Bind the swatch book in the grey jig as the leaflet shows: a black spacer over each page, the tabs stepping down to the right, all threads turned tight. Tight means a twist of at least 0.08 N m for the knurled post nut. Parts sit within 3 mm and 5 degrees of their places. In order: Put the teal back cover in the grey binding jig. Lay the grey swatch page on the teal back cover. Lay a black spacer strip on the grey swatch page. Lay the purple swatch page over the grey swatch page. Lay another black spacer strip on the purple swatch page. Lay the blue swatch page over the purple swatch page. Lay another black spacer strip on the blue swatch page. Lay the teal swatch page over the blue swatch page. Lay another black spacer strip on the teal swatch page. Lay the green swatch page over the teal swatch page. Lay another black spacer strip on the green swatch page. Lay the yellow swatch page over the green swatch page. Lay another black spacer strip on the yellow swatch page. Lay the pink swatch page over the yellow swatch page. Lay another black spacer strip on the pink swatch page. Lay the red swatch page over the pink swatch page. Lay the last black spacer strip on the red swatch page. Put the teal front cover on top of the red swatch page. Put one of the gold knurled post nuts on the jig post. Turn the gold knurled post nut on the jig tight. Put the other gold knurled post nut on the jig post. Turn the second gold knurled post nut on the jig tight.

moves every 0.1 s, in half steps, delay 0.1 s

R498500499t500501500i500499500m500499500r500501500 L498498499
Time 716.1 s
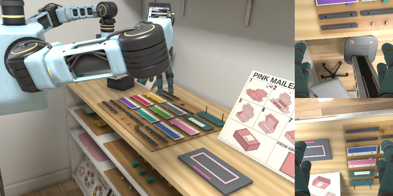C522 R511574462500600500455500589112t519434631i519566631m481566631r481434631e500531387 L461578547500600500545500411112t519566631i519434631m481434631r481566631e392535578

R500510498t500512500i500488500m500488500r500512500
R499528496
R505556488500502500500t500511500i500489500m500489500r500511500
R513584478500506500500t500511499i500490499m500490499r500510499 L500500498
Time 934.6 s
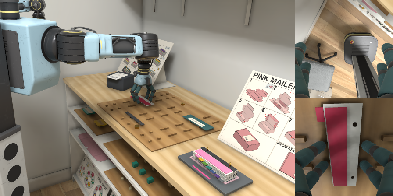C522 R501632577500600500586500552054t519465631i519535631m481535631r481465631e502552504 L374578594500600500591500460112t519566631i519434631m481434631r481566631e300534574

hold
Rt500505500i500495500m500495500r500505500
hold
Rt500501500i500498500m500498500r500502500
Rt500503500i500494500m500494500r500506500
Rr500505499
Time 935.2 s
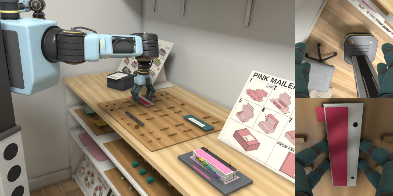C522 R501632577500600500586500552047t519468631i519532631m481532631r481468631e502552504 L374578594500600500591500460112t519566631i519434631m481434631r481566631e300534574

Rm500495499r500505499
Rt500503499r500505499
Ri500496499
R500488498
R500470498
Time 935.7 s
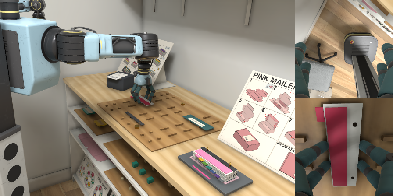C522 R501632577500600500586500552045t519469631i519530631m481530631r481470631e502552504 L374578594500600500591500460112t519566631i519434631m481434631r481566631e300534574

R502442491e509468487
R508410482
R517390463500498500500
R533380442500496500500
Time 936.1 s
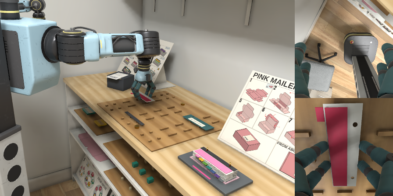C522 R502625576500600500586500552045t519469630i519530631m481531631r481470631e504548502 L374578594500600500591500460112t519566631i519434631m481434631r481566631e300535574

R545390418500494500500
R558408396500492500500
R567434382498490500500
R572458372498488500500e524494378
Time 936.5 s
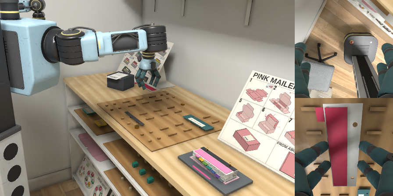C522 R507608566501600501584499554045t519469630i519530631m481531631r481470631e509541489 L374578594500600500591500460112t519566631i519434631m481434631r481566631e300535574

R575478365498488500500
R576490363498486500500
R576496361498486500500
R576500361498486500500
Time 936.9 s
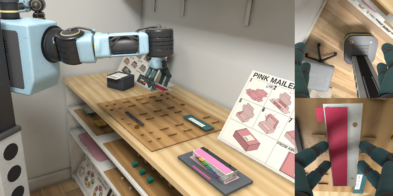C522 R519603546500600501581499559045t519469630i519530631m481531631r481470631e512542470 L374578594500600499591500460112t519566631i519434631m481434631r481566631e300534574

R576500361498486500500
R576500361498486500500
R576500361498486500500
R576500361498486500500
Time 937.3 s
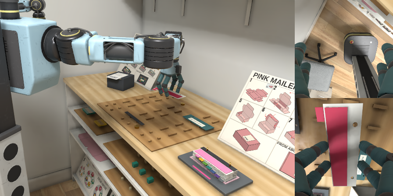C522 R531603526500600501576499565045t519469630i519530631m481531631r481470631e510546451 L374578594500600500592500460112t519566631i519434631m481434631r481566631e300534574

R574500363498488499500
R573500368498490499500e466526432
R565500382498492499500e472524447
R550500406
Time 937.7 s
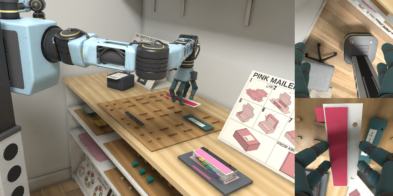C522 R543603505500600501571499570045t519469630i519530631m481531631r481470631e505549438 L374578594500600500592500460112t519566631i519434631m481434631r481566631e301534574

R532500434498496500500
hold
R506498482
hold
